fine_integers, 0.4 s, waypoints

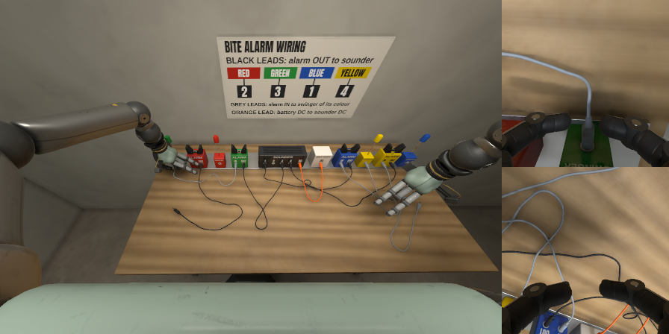R 430 -515 127, 10 14 -99, -64 76 5, 24, tips 0 -22 129, 23 102 130, 0 20 130, -23 103 129. L 600 348 44, 4 -4 -100, 3 100 -4, 25, tips 0 22 129, 23 -101 130, 0 -21 131, -23 -102 130. Base. Head 0 52. Camera 130 -1 662, 62 0 -79, 0 -100 0
42974,-51472,12703,-10230,28185,1521,2409,0,-2162,12858,2303,10209,12950,0,2017,13049,-2303,10274,12908,59985,34768,4366,507,30985,-628,2473,0,2187,12900,2303,-10127,12982,0,-2056,13065,-2303,-10178,12979,0,0,0,-15,9028

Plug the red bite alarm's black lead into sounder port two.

42948,-51507,12696,-10229,28184,1484,2408,0,-2150,12863,2303,10199,12961,0,2006,13057,-2303,10283,12932,59373,34766,5729,509,30989,-624,2479,0,2240,12933,2303,-10245,12914,0,-2029,13086,-2303,-10244,12919,5,1,-4,-44,9040
